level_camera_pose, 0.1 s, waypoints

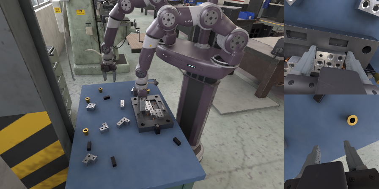R -216 562 980, 0 100 0, -99 0 13, 56. L 4 597 744, 0 100 0, -21 0 98, 70. Base. Camera 649, 1 58 82, 100 -2 0
R446640495500600500401500513056 L501649436500600500479500598070 B500500500

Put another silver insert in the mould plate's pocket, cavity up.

R446641495499600500401499512056 L500645436500600500479500598078 B500499500
